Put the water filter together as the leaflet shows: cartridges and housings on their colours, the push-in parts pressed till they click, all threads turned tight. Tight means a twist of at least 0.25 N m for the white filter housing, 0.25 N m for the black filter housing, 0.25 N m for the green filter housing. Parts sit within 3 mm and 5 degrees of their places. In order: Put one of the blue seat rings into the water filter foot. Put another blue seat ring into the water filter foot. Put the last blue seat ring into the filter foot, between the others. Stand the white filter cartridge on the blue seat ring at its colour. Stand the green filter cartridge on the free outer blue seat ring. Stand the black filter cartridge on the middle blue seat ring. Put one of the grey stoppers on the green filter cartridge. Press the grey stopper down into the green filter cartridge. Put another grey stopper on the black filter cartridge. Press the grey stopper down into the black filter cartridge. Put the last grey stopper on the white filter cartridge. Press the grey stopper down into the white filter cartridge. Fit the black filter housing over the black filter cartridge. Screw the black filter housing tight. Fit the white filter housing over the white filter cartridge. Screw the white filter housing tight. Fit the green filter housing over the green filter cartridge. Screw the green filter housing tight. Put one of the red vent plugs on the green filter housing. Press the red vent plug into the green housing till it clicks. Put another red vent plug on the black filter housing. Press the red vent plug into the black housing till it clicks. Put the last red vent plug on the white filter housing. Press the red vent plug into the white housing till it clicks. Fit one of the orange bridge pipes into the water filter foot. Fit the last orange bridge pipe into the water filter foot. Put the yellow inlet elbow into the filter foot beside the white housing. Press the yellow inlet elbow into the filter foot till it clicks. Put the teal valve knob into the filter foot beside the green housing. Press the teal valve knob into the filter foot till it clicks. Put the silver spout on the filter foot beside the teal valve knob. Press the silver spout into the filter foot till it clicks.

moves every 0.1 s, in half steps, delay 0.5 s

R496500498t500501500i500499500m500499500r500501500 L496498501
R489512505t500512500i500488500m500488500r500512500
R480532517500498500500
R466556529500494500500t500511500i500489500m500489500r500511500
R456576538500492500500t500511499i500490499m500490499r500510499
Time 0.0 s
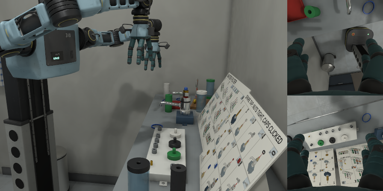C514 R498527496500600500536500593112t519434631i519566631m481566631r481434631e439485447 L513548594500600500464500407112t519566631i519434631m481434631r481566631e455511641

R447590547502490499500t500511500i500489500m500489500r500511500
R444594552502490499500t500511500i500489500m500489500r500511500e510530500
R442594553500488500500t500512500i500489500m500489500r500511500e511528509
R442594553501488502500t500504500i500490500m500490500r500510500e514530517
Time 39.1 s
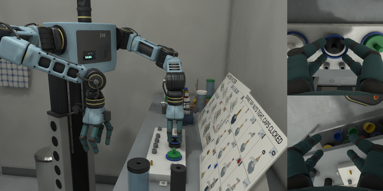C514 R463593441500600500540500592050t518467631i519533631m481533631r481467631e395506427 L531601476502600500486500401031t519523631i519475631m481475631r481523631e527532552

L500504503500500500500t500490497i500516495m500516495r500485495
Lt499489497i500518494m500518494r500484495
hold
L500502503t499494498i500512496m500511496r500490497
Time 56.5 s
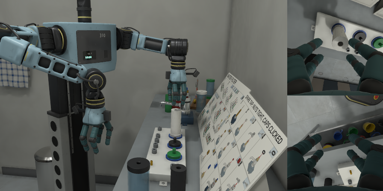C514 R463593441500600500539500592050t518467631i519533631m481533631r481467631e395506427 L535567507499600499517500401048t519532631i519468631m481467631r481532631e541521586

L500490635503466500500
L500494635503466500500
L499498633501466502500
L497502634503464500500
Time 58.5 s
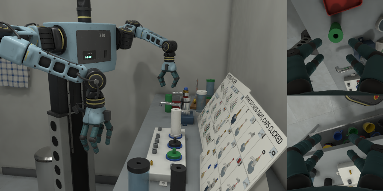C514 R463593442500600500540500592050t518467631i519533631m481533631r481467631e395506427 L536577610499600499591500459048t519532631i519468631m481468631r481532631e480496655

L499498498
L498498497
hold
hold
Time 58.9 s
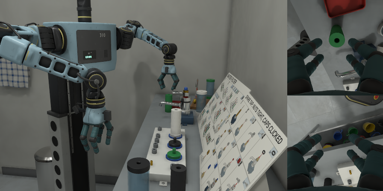C514 R463593442500600500539500592050t518467631i519533631m481533631r481467631e395506427 L536580611499600500592501461048t519532631i519468631m481468631r481532631e480496655

hold
L502522503
L506544505
L505560507499500498500
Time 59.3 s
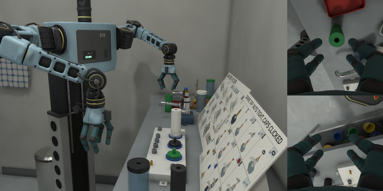C514 R463593442500600500540500592050t518467631i519533631m481533631r481467631e395506427 L536580611499600500592501461048t519532631i519468631m481468631r481532631e481496655

L501564504
L498556501
L497542500e520516498
L497524500e512512499
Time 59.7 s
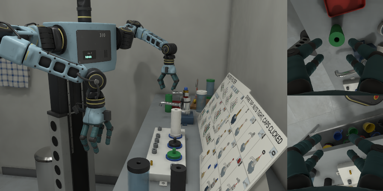C514 R463593442500600500539500592050t518467631i519533631m481533631r481467631e395506427 L536580610500600500592500461048t519532631i519468631m481468631r481532631e481496655

hold
hold
hold
L498500501t500494500i500505500m500506500r500494500
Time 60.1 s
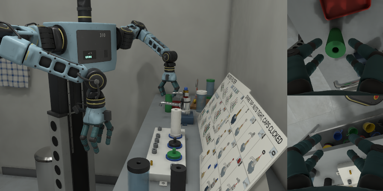C514 R463593442500600500539500592050t518467631i519533631m481533631r481467631e395506427 L537592611500600499592500461048t519532631i519468631m481468631r481532631e487498654

Lt500488500i500512500m500512500r500488500
Lt500488500m500512500
L498498501t500488500i500511500m500512500r500488500
Lt500495500m500505500r500496500
L498496501t500501500i500499500m500499500r500496500
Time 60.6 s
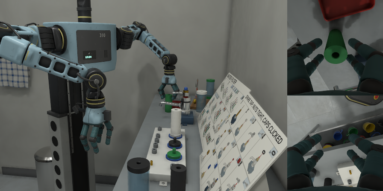C514 R463593442500600500540500592050t518467631i519533631m481533631r481467631e395506427 L537595611500600499592500461048t519532631i519468631m481468631r481532631e488499654

L498484501t499487495i500519493m500520492r500481493
L500468500t499473486i500537479m500538478r500464479
L508440494t500466479i500547465m500548464r500455465
L518416487t500472485i500541473m500541473r500461473
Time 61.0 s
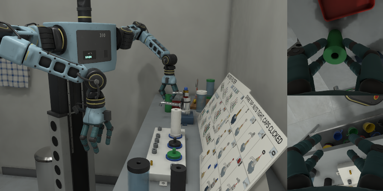C514 R463593442500600500540500592050t518467631i519533631m481533631r481467631e395506427 L537595611500600499592500461025t519520631i519479631m481479631r481521631e488499654

L535402477t499472484i500544469m500543468r500458469e504506499
L551398469t498472484i500545466m500544466r500456466e527514496
L568402457500498500500e555520491
L573408448500496500500m500544465r500457466e574526484
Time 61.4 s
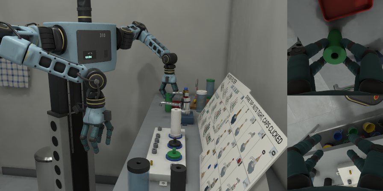C514 R463593442500600500540500592050t518467631i519533631m481533631r481467631e395506427 L537591611500600499592500461018t519516630i519482630m481483630r481516630e486498654

L578416440500494500500
L578422433500494500500
L574430428500494500500
L569434424502494499500
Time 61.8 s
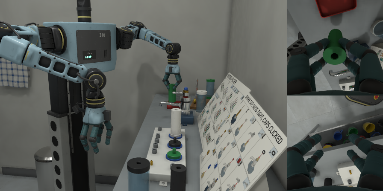C514 R463593442500600500540500592050t518467631i519533631m481533631r481467631e395506427 L544574607500600500592500461015t521514629i519482630m481483630r481516630e489499654

L563440416500494497500
L556442406500494497500
L545448397499494498500
L530452390499494498500
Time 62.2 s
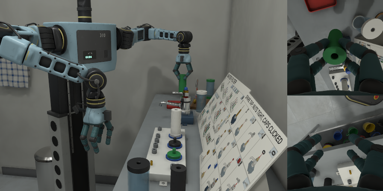C514 R463593442500600500539500592050t518467631i519533631m481533631r481467631e395506427 L557561598500600500593500464015t521513629i519482630m481484630r481516630e501503650

L510462383499494498500
L488468379499494498500
L466476379499494498500e550502418
L448484385500494500500t497473485i501544466m501544465r501456466
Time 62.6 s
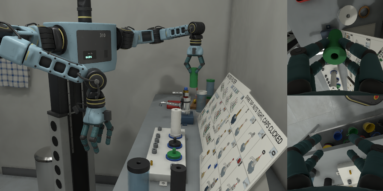C514 R463593442500600500539500592050t518467631i519533631m481533631r481467631e395506427 L569550583500600500594500467015t521513629i519482630m481484630r481516630e519507639

L431492392500494500500
L421500399500494500500
L413504405499494498500e522494441
L408510411499494498500e519488440
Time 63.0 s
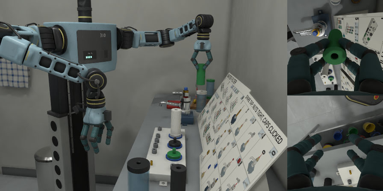C514 R463593442500600500540500592050t518467631i519533631m481533631r481467631e395506427 L573543562500600500596500471015t521513629i519482630m481484630r481516630e532511623

L403514414498494501500e516488440
Re503502500 L401516418498494501500e513486435
L399520420498494501500i501544466m501544465r501456465e511492426
L399524422498494501500e508500425
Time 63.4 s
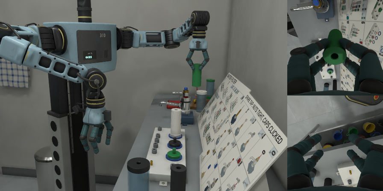C514 R463593442500600500540500592050t518467631i519533631m481533631r481467631e395506427 L562541542500600501597500475015t520514629i519483630m481484630r481516630e538511610

L400528424
L401532426
L402536424498498501500
L406542422
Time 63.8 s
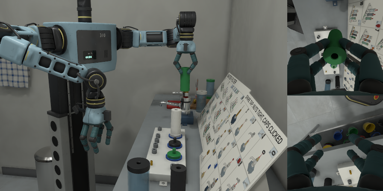C514 R463593442500600500540500592050t518467631i519533631m481533631r481467631e395506427 L545544526501600501598499478015t520514629i519483630m481484630r481516630e541509599

L414550424
L425554425
L446552438i501544466m501544465r501456465
L465544451t497473485i501544466m501544465r501456465
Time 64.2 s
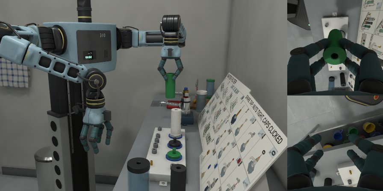C514 R463593442500600500539500592050t518467631i519533631m481533631r481467631e395506427 L527549512501600501598499481015t520514629i519483630m481484630r481516630e542509585

L485528472i501544466m501544465r501456465
Li501544466m501544465r501456465
Lt498473485i501544466m501544465r501456465
Li501544465m501544465r501456464
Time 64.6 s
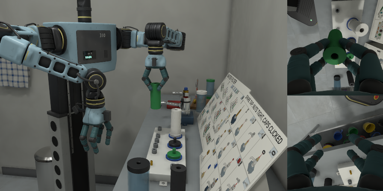C514 R463593442500600500540500592050t518467631i519533631m481533631r481467631e395506427 L511557498501600501598499482015t520514629i519483630m481484630r481516630e539513568

Li501544465m501544465r501456464
Li501544465m501544465r501456464
Li501544465m501544465r501456464
L499498506i501544465m501544465r501456464
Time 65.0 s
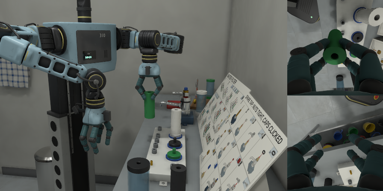C514 R463593441500600500539500592050t518467631i519533631m481533631r481467631e395506427 L507563490500600501598500482015t520514629i519483630m481483630r481516630e536515561

L500498507i502544465m502544465r501456464
Li502544465m502544465r502456464
Li502544466m502544465r502456465
Lt497474486i502544466m502544465r502456465
Li502544465m502544465r502456464
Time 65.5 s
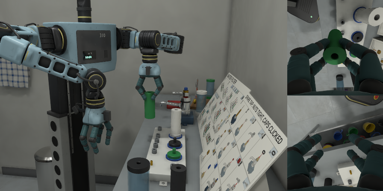C514 R463593441500600500540500592050t518467631i519533631m481533631r481467631e395506427 L507563491500600500598500482015t520514629i519483630m481484630r481516630e536515561

Li502544465m502544465r502456464
Li502544465m502544465r502456464 B503500500
Li502544465m502544465r502456464 B512501500
Li502544465m502544465r502456464 B524502500
Li502544465m502544465r502456464 B535504500
L509504496501500502500i502544465m502544465r502456464 B542504501
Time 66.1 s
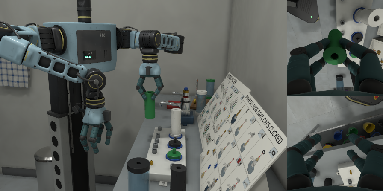C514 R463593442500600500540500592050t518467631i519533631m481533631r481467631e395506427 L507563491500600500598500482015t520514629i519483630m481483630r481516630e537515561

Li502544465m502544465r502456464 B544504501
Li502544465m502544465r502456464 B542504501
Li502544465m502544465r502456464 B536504500
Li502544465m502544465r502456464 B527503500
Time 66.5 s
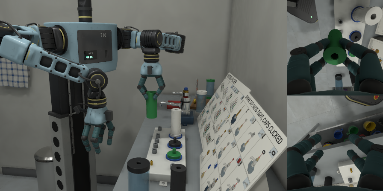C514 R468592438500600500540500592050t518467631i519533631m481533631r481467631e403506422 L512562488501600500598499482015t520514629i519483630m481483630r481516630e544515556

Li502544465m502544465r502456464 B515501500
Li502544465m502544465r502456464
L495496506i502544465m502544465r502456464
Li502544465m502544465r502456464
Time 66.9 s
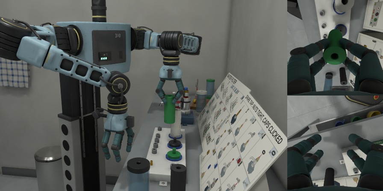C514 R484593428499600501539500592050t518467631i519533631m481533631r481467631e415506414 L528564478500600501598500482015t520514629i519483630m481483630r481516630e556515548

Li502544465m502544465r502456464
Li502544465m502544465r502456464
Li502544465m502544465r502456464
Li502544465m502544464r502456463
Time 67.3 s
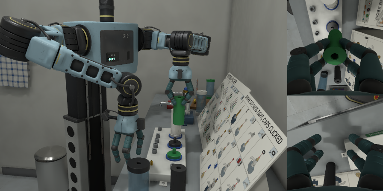C514 R490593425500600500539500592050t518467631i519533631m481533631r481467631e421506410 L534563474500600501598500482015t520514629i519483630m481483630r481516630e563515545

Li502544465m502544464r502456463
Li502544465m502544464r502456463
Li502544465m502544465r502456464
Li502544465m502544465r502456464
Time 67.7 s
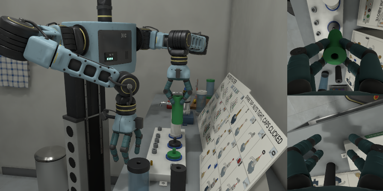C514 R489593425500600500539500592050t518467631i519533631m481533631r481467631e421506410 L533563474500600500598500482015t520514629i519483630m481483630r481516630e563515545

Li502544465m502544465r502456464
L496506491t497474487i502544465m502544465r502456464
L490518465498498501500i502544465m502544465r502456464
L484530436498496501500i502544465m502544465r502456463
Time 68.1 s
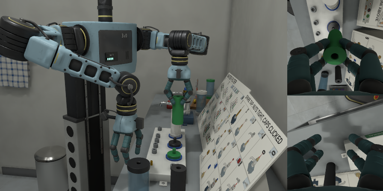C514 R489593425500600500539500592050t518467631i519533631m481533631r481467631e421506410 L533563474500600500598500482015t520514629i519483630m481484630r481516630e563515545

L477534409496496501500t498473486i502544465m502544465r502456463
L477538406496496501500i502544465m502544465r502456463
L482542422496496501500i502544465m502544465r502456463
L488536452497496500500i502544465m502544465r502456463
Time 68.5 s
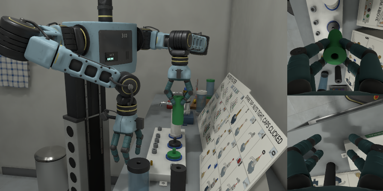C514 R489593425500600500539500592050t518467631i519533631m481533631r481467631e421506410 L533563474500600501598500482015t520515629i519483630m481484630r481516630e562515544

L495520479t497474486i502544465m502544465r502456463
Li502544465m502544465r502456463
Li502544465m502544465r502456463
L498500504i502544465m502544465r502456463
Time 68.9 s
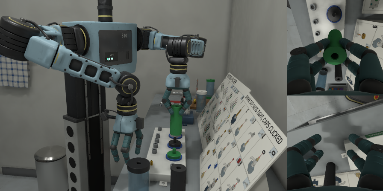C514 R489593425500600500539500592050t518467631i519533631m481533631r481467631e421506410 L530571458499600500599501484015t520515630i519483630m481484630r481516630e554518530

Li502544465m502544465r502456463
L497504502i502544465m502544465r502456463
L497512502i502544465m502544465r502456463
L497518502499500498500i502544465m502544465r502456463
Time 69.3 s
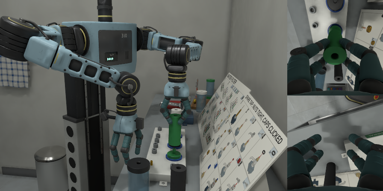C514 R489593425500600500539500592050t518467631i519533631m481533631r481467631e421506410 L529574453499600499599501486015t520515630i519483630m481484630r481516630e552519527

L500520503i502544465m502544465r502456463
L500518503i502544465m502544465r502456463
L500518503i502544465m502544465r502456463
L500520503i502544465m502544465r502456463
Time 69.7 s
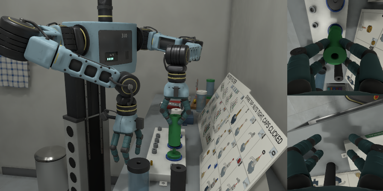C514 R489593425500600500539500592050t518467631i519533631m481533631r481467631e421506410 L528575453499600499599500486015t520515630i519483630m481484630r481516630e551520527

L500524503i502544465m502544465r502456463
L498526504i502544465m502544465r502456463
L500526503i502544465m502544465r502456463
L500524503i502544465m502544465r502456463
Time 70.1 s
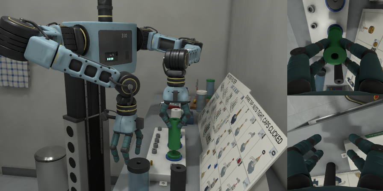C514 R489593425500600500539500592050t518467631i519533631m481533631r481467631e421506410 L528579453500600498599500486015t520515630i519483630m481484630r481516630e551522527

L500524503t497474487i502544465m503544465r502456463
L498522504i502544465m503544465r502456463
L498526504t499470481i500543468m500544466r500456466
hold
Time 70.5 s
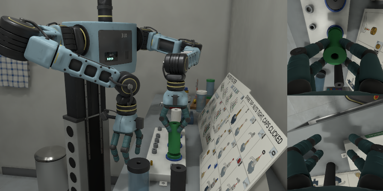C514 R489593425500600500539500592050t518467631i519533631m481533631r481467631e421506410 L528582453500600498599500486015t520515630i519483630m481484630r481516630e551523527

hold
L498522504
L498516504
L498508504
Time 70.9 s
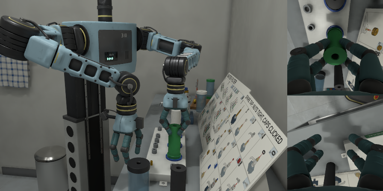C514 R489593425500600500539500592050t518467631i519533631m481533631r481467631e421506410 L528584453501600498599499486015t520515630i519484629m481484630r481516630e550524527

L498502504
L498498504
hold
hold
R524486500500496500500i500499500m500499500r500501500 L498500504t498478488i500535479m500535478r500464477
